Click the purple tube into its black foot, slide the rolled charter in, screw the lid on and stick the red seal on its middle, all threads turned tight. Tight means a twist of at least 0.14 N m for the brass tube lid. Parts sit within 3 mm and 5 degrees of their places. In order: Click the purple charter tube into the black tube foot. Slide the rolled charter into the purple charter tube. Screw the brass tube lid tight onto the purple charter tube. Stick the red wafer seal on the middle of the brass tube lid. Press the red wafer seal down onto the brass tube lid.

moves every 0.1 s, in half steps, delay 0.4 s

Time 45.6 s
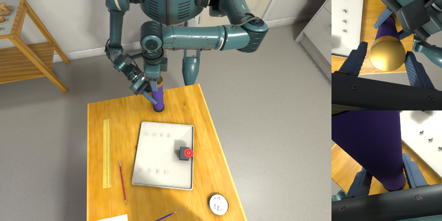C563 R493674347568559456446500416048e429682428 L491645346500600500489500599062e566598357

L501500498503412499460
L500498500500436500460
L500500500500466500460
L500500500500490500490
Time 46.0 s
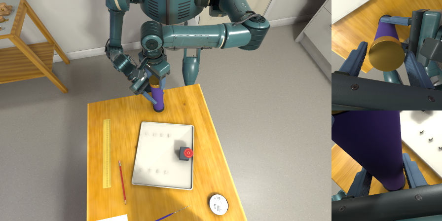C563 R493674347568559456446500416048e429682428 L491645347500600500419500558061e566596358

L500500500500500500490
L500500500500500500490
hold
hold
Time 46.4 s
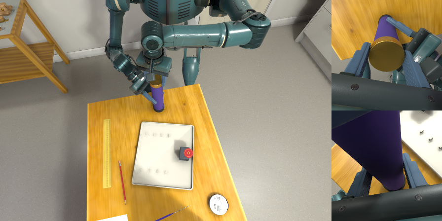C563 R493674347568559456446500416048e429682428 L491645347500600500405500531053e566595358

L500500500500542500500
L500500500497584501500e500502500
L500500500497598501500
L500500500497598501500
L500500500497598501500
L500500500497598501500
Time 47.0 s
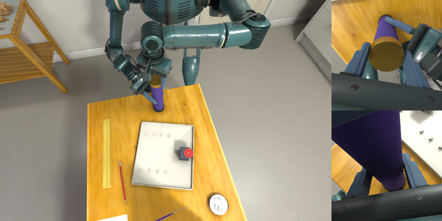C563 R493674347568559456446500416048e429682428 L491645347500600500419500559053e566596358

L501500498497598501500
L501500498497598501500
L501500498497598501500
L501500498497598503500
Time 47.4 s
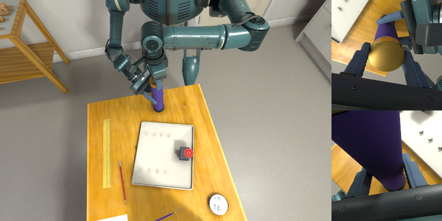C563 R493674347568559456446500416048e429682428 L491645347500600500482500598053e566598357

L501500498497598503500
L501500498497598503500
R499500502501500498500 L501500498497598503500
L499500497497598503500e500498500
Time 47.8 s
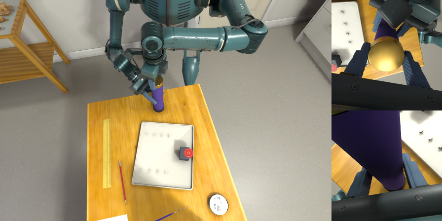C563 R493674347568559456446500416048e429682428 L491645347500600501554500584053e566600357

L499500497497598503500
L499500497497596503500
L501500498497580503500
L501500498499562504500
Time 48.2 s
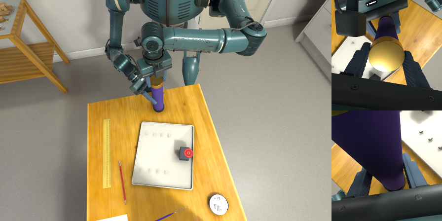C563 R493674347568559456445500416048e429682428 L491645347500600501597500524053e565601357

L498500499499554502500
L498500499499550502500
L500500500499540502500
L501500498499530502500
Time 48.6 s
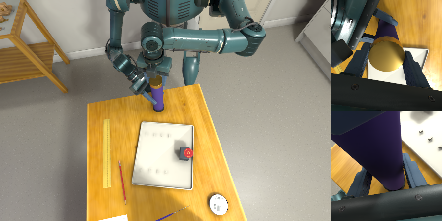C563 R493674347568559456445500416048e429682428 L491645347500600501593500464053e565602357

L501500498499524502500
L500500500499524502500
L500500500499524502500
L500500500500522500500
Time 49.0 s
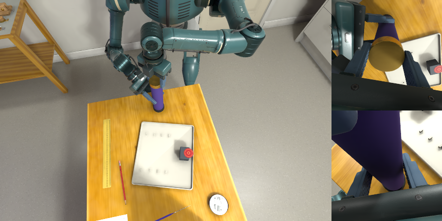C563 R493674347568559456445501417048e429682428 L491645347500600500578500437053e565603357

L500500500500518500500
L500500500500512500500
L500500500500510500500
R500500500500500500500 L500500500500500500500
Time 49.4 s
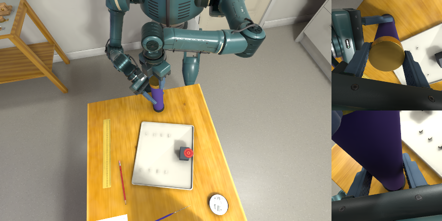C563 R493674347568559456445501417048e429682428 L491645347500600500566500425053e565603357

hold
hold
hold
hold
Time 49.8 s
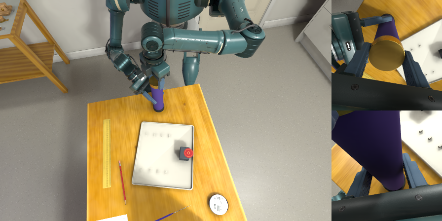C563 R493674347567559455444501417048e429682428 L491645347500600500563500422053e565603357

L500500500500498500511
hold
hold
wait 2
L500492500500498500500
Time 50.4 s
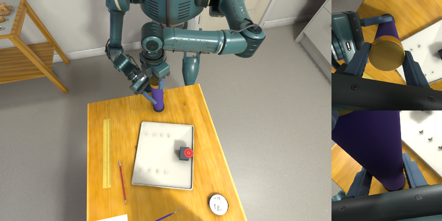C563 R493674347568559456445501417048e429682428 L491645347500600500563500423058e565603357

L500480500499494502500
L501470496500478506500
L505464493502458512500
L512472487504436517500
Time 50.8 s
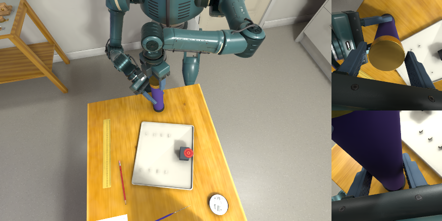C563 R493674347568559455445501417048e429682428 L491644347500600500564500423064e565603357

L518486481507418520460
L528500473512410524500
L538512466516410526500
L547520458519410527500
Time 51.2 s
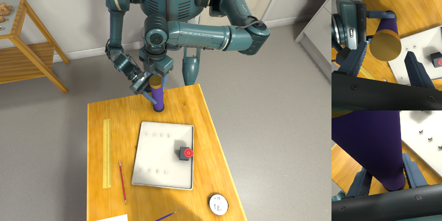C563 R493674347568559455445501417048e429682428 L492638345491600499584507447064e570601357

L552526452522412526500
L558532446526412526500
L562538443532414528500
L566544438536416529500
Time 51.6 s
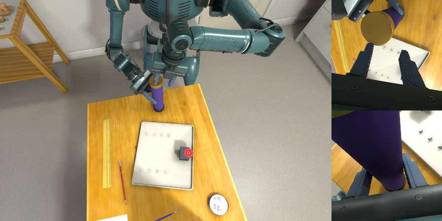C563 R493674347568559455445501417048e429682428 L500640338472596497595528513034e586607360

L568548437540418529500
L567550436543420528500
L565552436546424529500
L563552435550426531500
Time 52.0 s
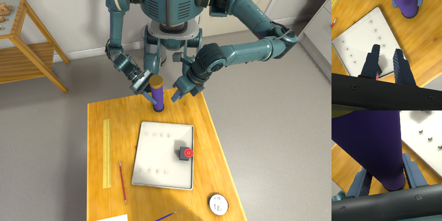C563 R493674347567559455445501417048e429682428 L514648325455589495558534574024e602616367

L560552438552428532500
L552552441555430531500e504526510
L547550443558434532500e495522502
L538546448562438534500e483528495
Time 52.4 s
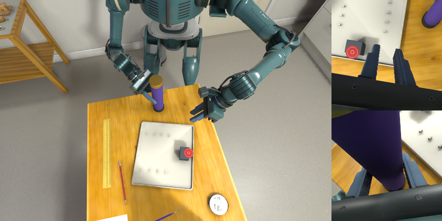C563 R493674347567559455445501417048e429682428 L529660311439579493498507600024e610624373

L529544455565442532500
L516540461566444533500
L505534467568448534500
L491530475563456530500
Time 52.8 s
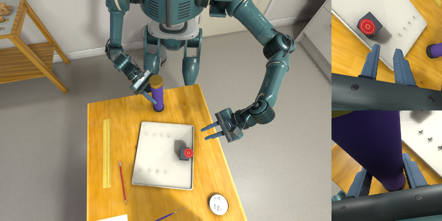C563 R493674347567559455444501417048e429682428 L539671299425566491454458578024e608631374

L479526483552466525500
L477518488535478516500
L481512493519488507500
L488506497
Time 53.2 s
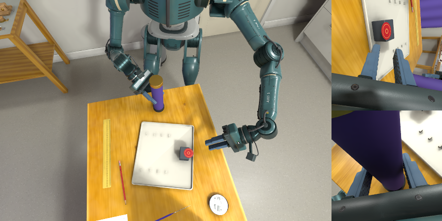C563 R493674347567559455444501417048e429682428 L540679292415551489448418525024e600637371

hold
hold
L500500500500500500500
hold
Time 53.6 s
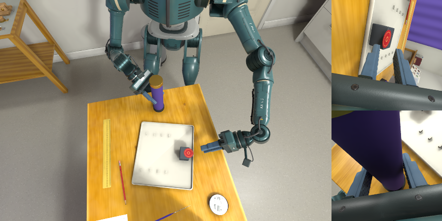C563 R493674347567559455445501417048e429682428 L536682290412546487453412503024e595639370

L490504498
L477512497
L463522496500498500500
L453528494
L458524496
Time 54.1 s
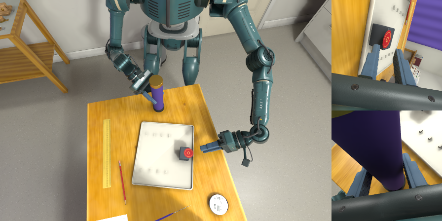C563 R493674347567559455444500417048e429682428 L535682290412546487453412504024e595639369

L475514497
L490506498
L498502499498500499500
hold
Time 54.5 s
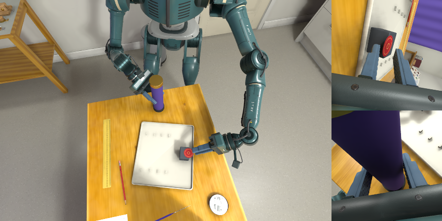C563 R493674347568559455445501417048e429682428 L526687289412546487453412503024e588642368

hold
L500500500500500500476
hold
hold
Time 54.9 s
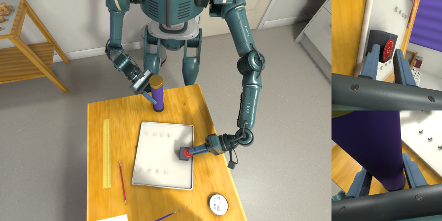C563 R493674347567559455445500417048e429682428 L525688289412546486453412504024e587642368

hold
hold
hold
hold
L500500500499500493500
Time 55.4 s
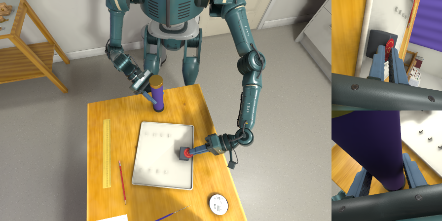C563 R493674347567559455445500417048e429682428 L525688289412546486453412504001e587642368

L498500499499500482500
L497500501497500464500
L496500500497500449500
L494502504497500443500
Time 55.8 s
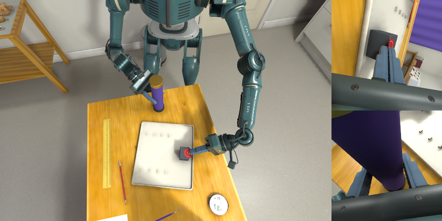C563 R493674347567559455445500417048e429682428 L525688289413546486453412504001e588642368

L494502504495500442500
L494504504495502442500
L491504505498502441500
L491506505498502441500
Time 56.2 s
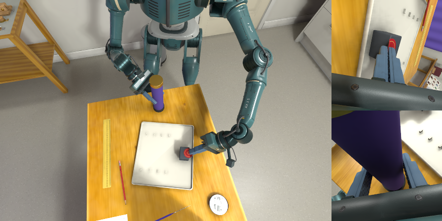C563 R493674347567559455444500417048e429682428 L525688289431570484428431506001e591632365

L493508506495502442500
L494504504496500447500
L492500503498500456500
L490490504500500474500
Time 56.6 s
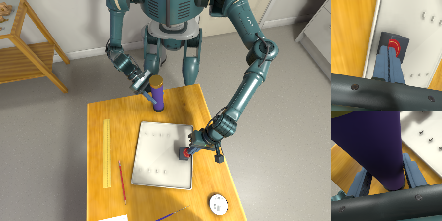C563 R493674347567559455444500417048e429682428 L525687289468593481405469508001e582619359

L490478503500500489500
L493474501
L496478500
L497486501
